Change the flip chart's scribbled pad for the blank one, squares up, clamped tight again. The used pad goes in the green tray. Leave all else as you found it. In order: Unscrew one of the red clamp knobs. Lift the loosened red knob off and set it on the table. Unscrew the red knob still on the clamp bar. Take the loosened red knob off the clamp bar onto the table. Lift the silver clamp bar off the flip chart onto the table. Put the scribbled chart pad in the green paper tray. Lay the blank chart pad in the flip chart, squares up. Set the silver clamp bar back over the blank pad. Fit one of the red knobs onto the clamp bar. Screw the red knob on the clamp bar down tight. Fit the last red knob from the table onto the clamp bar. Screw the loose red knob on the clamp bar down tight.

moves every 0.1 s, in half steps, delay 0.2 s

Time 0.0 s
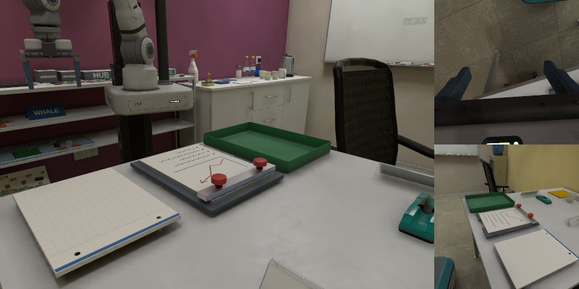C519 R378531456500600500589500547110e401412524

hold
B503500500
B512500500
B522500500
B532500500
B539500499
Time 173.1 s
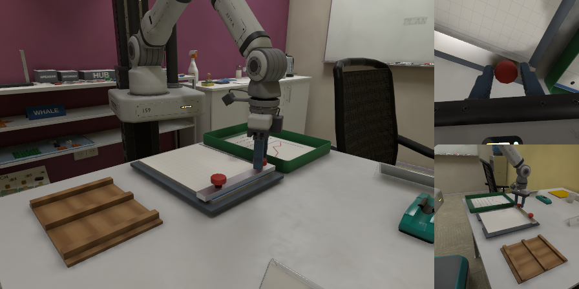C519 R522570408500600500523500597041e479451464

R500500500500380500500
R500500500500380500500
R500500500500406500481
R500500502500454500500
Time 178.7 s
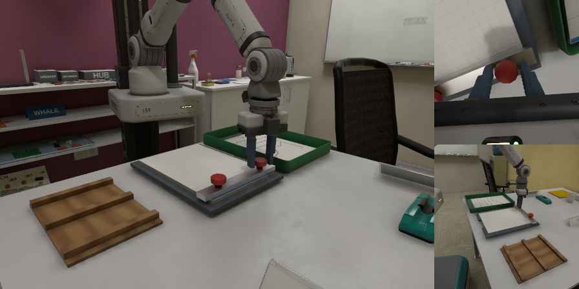C519 R522570407500600500585500552041e479451464

R500498500500378500500
R500500500500380500500
R500500500498380500500
R500500500498380500500
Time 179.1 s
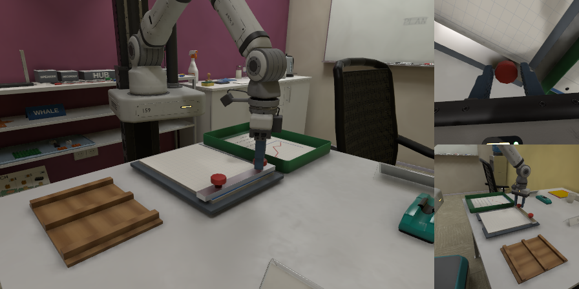C519 R521570408500600500512500599041e479451464

R500498500500380500500
R500500500500380500500
R500500500500406500481
R500500502500454500500
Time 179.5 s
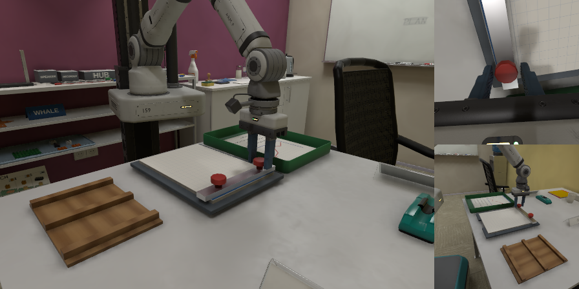C519 R521570407500600500430500571041e479451464

hold
R500498500
hold
hold
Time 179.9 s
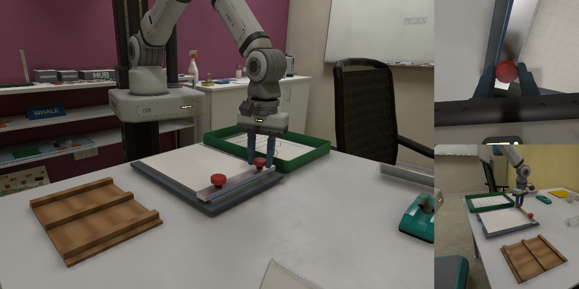C519 R522571408500600500411500546032e479451464

R498498500500528500500
R498498500500574500500
R498498500500608500500
R498498500500620500500
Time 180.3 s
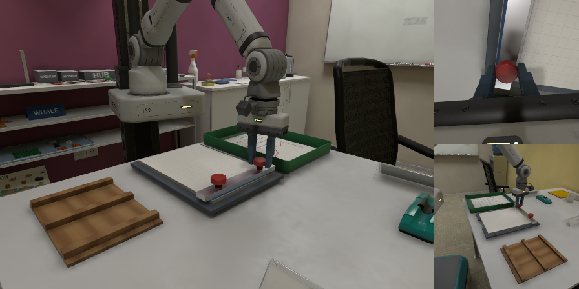C519 R522571408500600500419500559032e479451464

R498498500500622500500
R498498500500622500500
R498498502500622500500
R498498502502622500500
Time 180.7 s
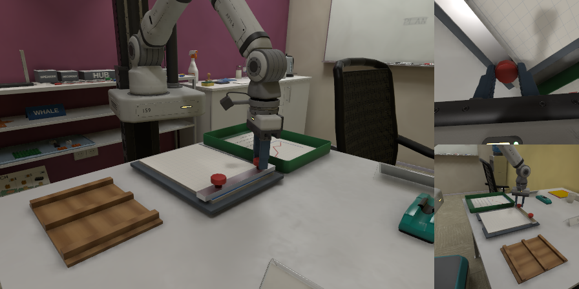C519 R522571407500600500494500600032e479451464

R498498502502622500500
R498498502502622500500
R498498502502620498500
R498498504500620498500
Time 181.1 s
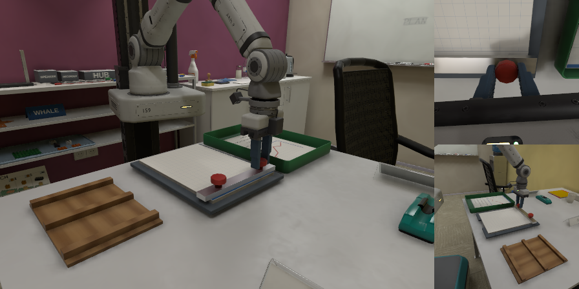C519 R522571407500600500574501567032e479451464

R500498504500622498500
R500498504502622498500
R500498504502622498500
R500498504500622498500
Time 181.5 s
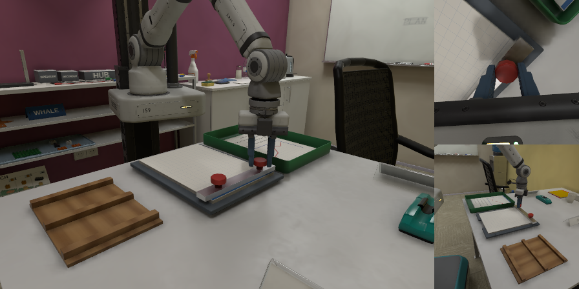C519 R521571407499600499599501484032e479451464

R500498502500622498500
R502498502500622498500
R502498502500622498500
R502498502500620498500
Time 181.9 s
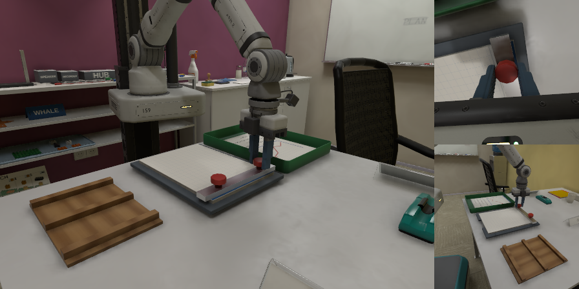C519 R521571407499600500548501412032e479451464

R502498502498620498500
R502498502498620498500
R502498500500594500500
R502498500500546500500
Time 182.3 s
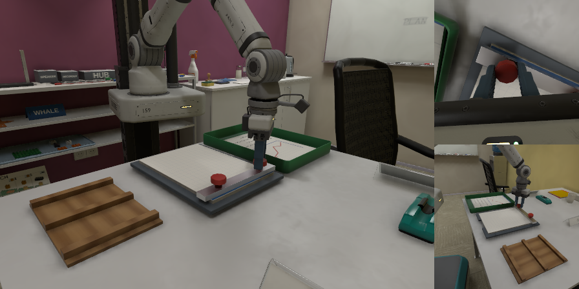C519 R521571407500600500461500408032e479451464

hold
hold
R500498500500500500510
R500498500500500500509
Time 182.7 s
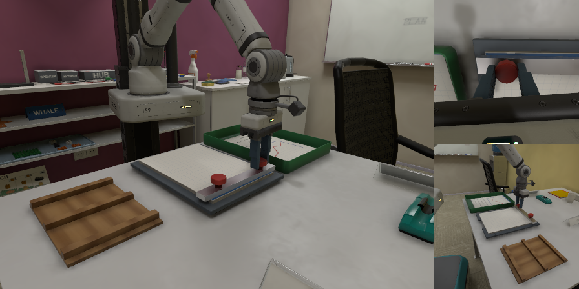C519 R521571408500600500435500424032e479451464

hold
hold
R500500500500492500500
R500500500500452500500
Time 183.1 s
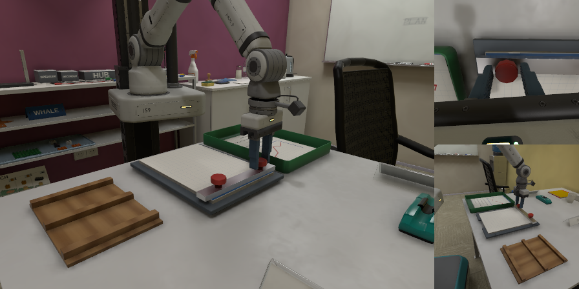C519 R521571407500600500434500425041e479451464

R500500500498410500500
R500500500498390500500
R500498502500386500500
R500500502500386500500
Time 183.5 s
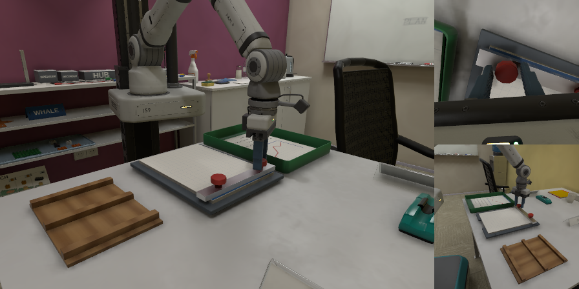C519 R521571407500600500474500403041e479451464

R500500500500386500500
R500500500500384500500
R500500500500384500500
R500498500500386500500
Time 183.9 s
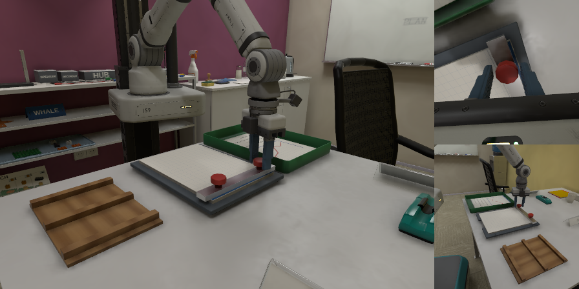C519 R522571408500600500556500417041e479451464

R500498500500386502500
R498500500500386500500
R500500500500386500500
R500498500500386500500
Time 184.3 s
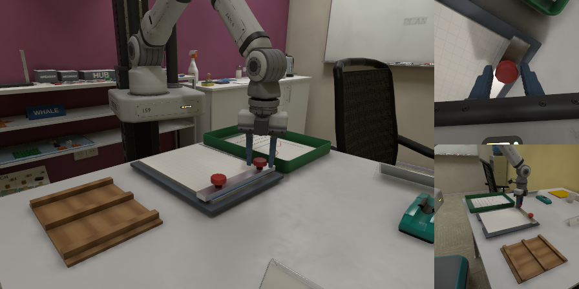C519 R522571407500600500599500488041e479451464

R500498502500384500500
R500500500498384500500
R500500500498386500500
R500500500500386500500
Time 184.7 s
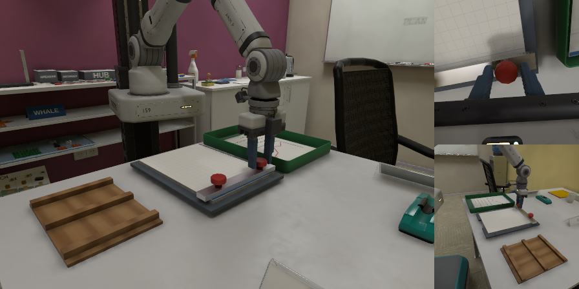C519 R521571408500600500574500567041e479451464

R500500500500386500500
R500500500500386500500
R500498502498386500500
R500498500498386500500
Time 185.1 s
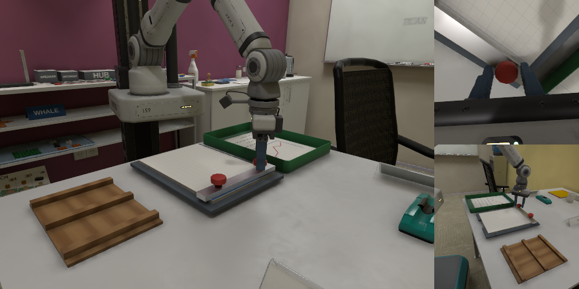C519 R521571407500600500498500600041e479451464

R500500500500384500500
R500500500500384502500
R500500500498386500500
R500498500498386500500
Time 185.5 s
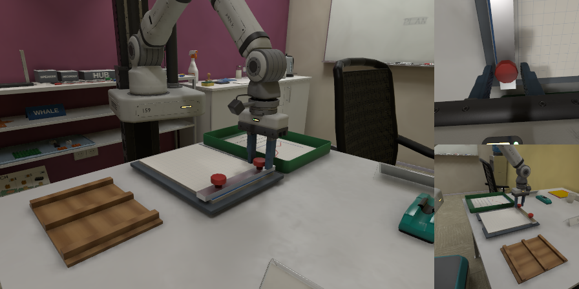C519 R521571408500600500423500563041e479451464

R498500500500394500481
R500500500500434500500
R500500500500476500500
hold
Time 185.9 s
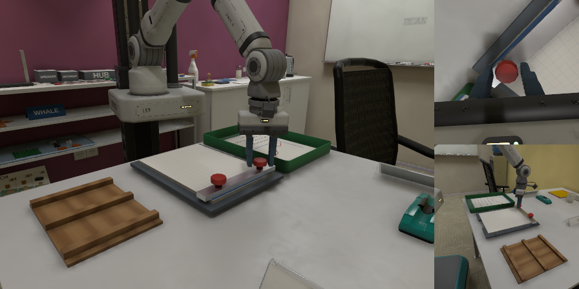C519 R521571407500600500400500490037e479451464

R500498502500508500500
R500498502500546500500
R500498502500588500500
R500498502500608500500
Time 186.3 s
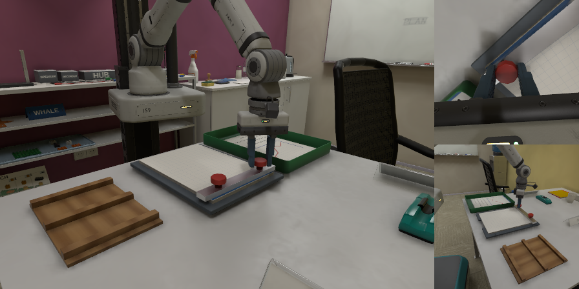C519 R521571407500600500400500492032e479451464

R500498502500610500500
R500498502500610500500
R500498502500610500500
R500498502500612498500
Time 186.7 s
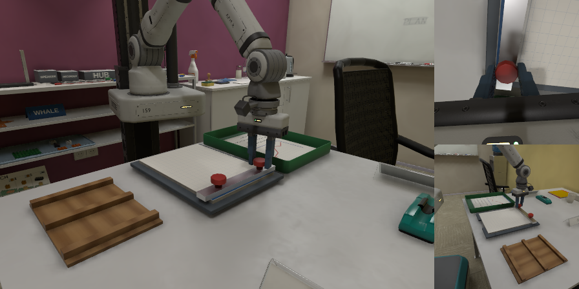C519 R521571407500600500424500565032e479451464

R500498502500612498500
R500498502500610498500
R500498502500610500500
R500498502500612500500
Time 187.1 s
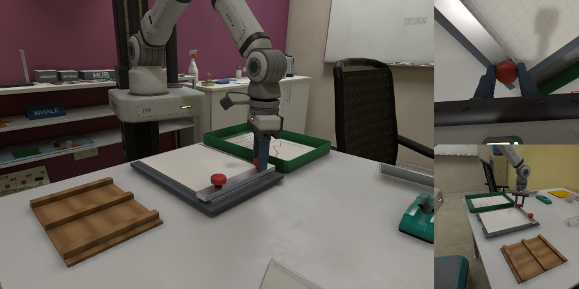C519 R521571407500600500496500600032e479451464

R500498502500612500500
R500498502500610498500
R500498502500610498500
R500498502502612498500
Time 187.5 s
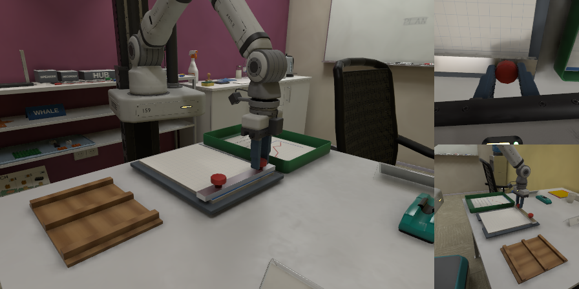C519 R521571407500600500571500570032e479451464

R500498502502612498500
R500498502502610498500
R500498502502610498500
R500498502500612498500
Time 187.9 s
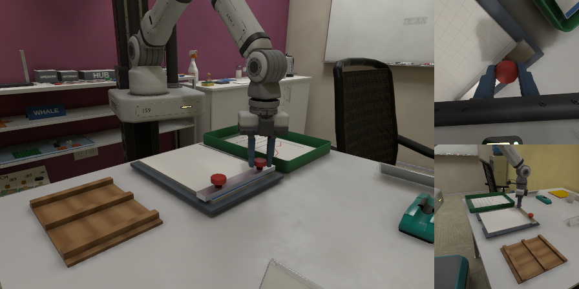C519 R521571407499600500600501495032e479451464

R500498502500612498500
R500498502500610498500
R500498502500610498500
R500498502500612498500
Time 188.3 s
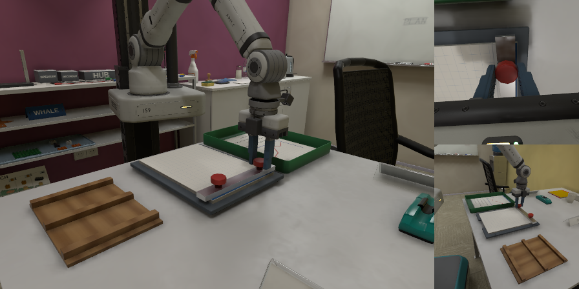C519 R521571407500600500564500423032e479451464

R500498502500604498500
R500498502500566500500
R500498502500526500500
hold
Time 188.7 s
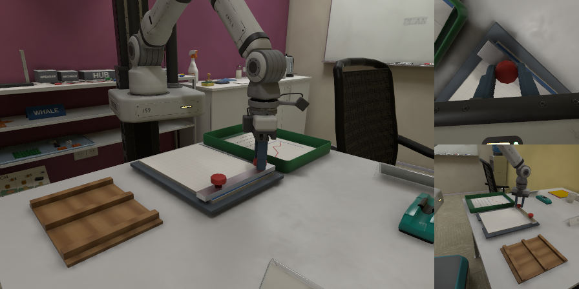C519 R521571407500600500494500400032e479451464

hold
R500498502500502500514
hold
hold
hold
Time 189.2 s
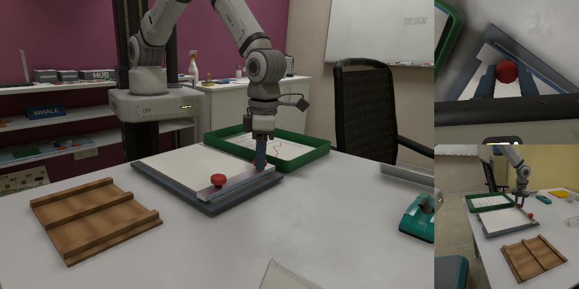C519 R521571407500600500490500401032e479451464

hold
hold
R500484500
R500456500
R500426500500500500534
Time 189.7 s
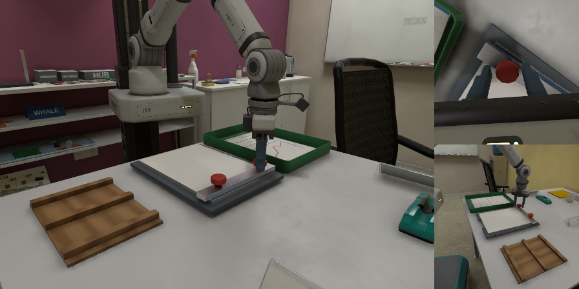C519 R521571408500600500489500401046e479451464

R498408502
R498406502
R500416500
R500444500
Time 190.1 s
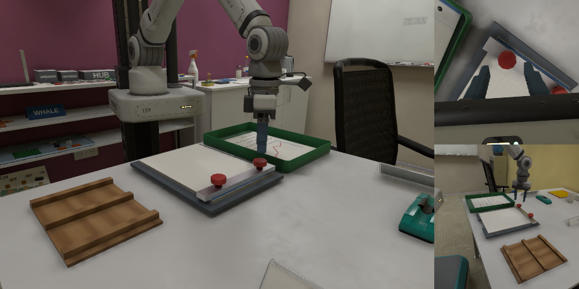C519 R521557408500600500489500401055e476443468

R500476500
hold
R500500500
hold
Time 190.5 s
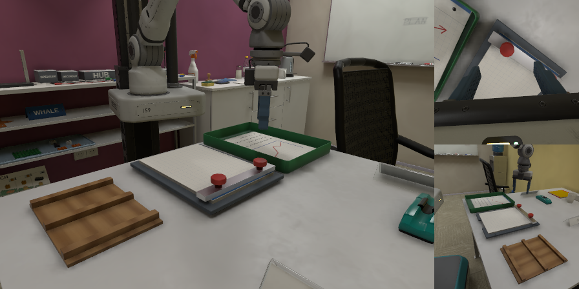C519 R521544408500600500489500401080e473438472

hold
hold
R500502500
hold
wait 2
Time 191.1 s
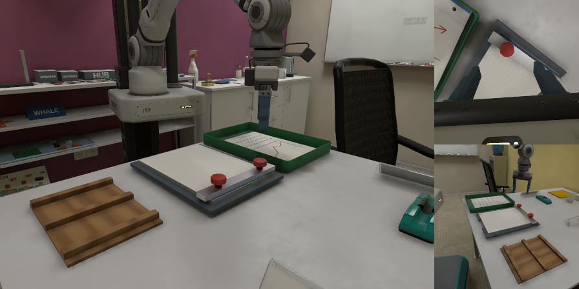C519 R521545407500600500489500401080e473438472

hold
hold
hold
hold
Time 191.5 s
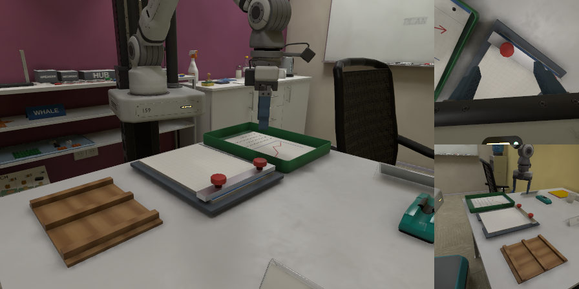C519 R521545407500600500489500401080e473438471

hold
hold
hold
hold
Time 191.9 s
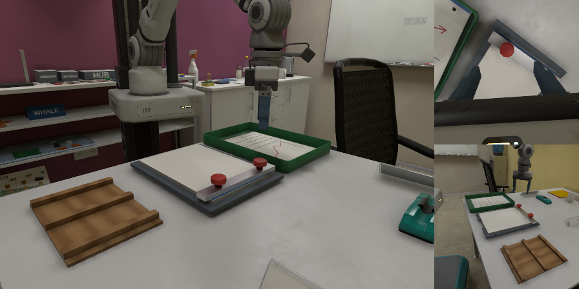C519 R521545407500600500489500401080e473438471

done
